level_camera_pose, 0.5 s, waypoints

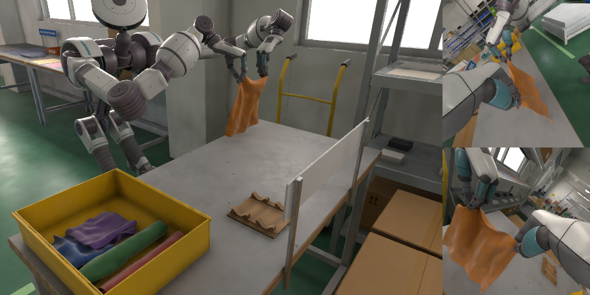R 77 307 1367, 19 98 -8, 92 -20 -33, 0, tips 18 58 151, 27 68 156, 5 60 154. L 202 311 1520, 0 100 0, 54 1 84, 0, tips 21 -53 154, 28 -70 155, 5 -62 154. Base. Camera 1465, 0 42 91, 100 -1 0
R519577592519598492592480467000t500500500i500500500m500500500 L551578630500600500554501584000t500500500i500500500m500500500 B500500500

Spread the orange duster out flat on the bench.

R509567579509600497595490471000t507523489i502478491m502491495 L540566619500600500569500572000t504469486i501521491m501509495
